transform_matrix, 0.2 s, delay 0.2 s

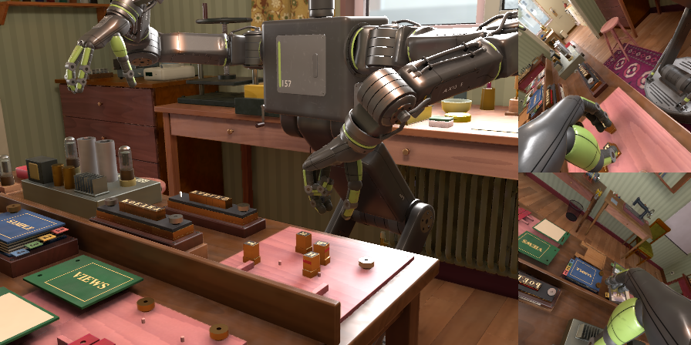R 562 -103 289, 0 0 -100, 100 0 0, 96, tips 15 -12 123, 21 106 124, 4 106 125, -13 107 122, -28 104 102. L 401 362 89, 0 -1 -100, 1 100 -1, 30, tips 15 -25 124, 24 -69 125, 6 -69 125, -10 -40 66, -22 -39 59. Base. Camera 1055 902 375, -65 -72 -25, -74 67 -3
right matrix: 0.000 1.000 -0.003 0.562 1.000 0.000 -0.002 -0.103 -0.002 -0.003 -1.000 0.289; gripper: 0.096; thumb: 0.015 -0.012 0.123; index: 0.021 0.106 0.124; middle: 0.004 0.106 0.125; ring: -0.013 0.107 0.122; little: -0.028 0.104 0.102
left matrix: -1.000 0.010 -0.001 0.401 0.010 1.000 -0.005 0.362 0.001 -0.005 -1.000 0.089; gripper: 0.030; thumb: 0.015 -0.025 0.124; index: 0.024 -0.069 0.125; middle: 0.006 -0.069 0.125; ring: -0.010 -0.040 0.066; little: -0.022 -0.039 0.059
base: 0.000 0.000 0.000

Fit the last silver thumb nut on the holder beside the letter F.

right matrix: 0.000 1.000 -0.001 0.562 1.000 0.000 -0.001 -0.103 -0.001 -0.001 -1.000 0.289
left matrix: -0.847 -0.532 0.000 0.398 -0.532 0.847 -0.008 0.420 0.004 -0.006 -1.000 0.077; index: 0.024 -0.070 0.125; middle: 0.005 -0.070 0.125; little: -0.021 -0.039 0.059
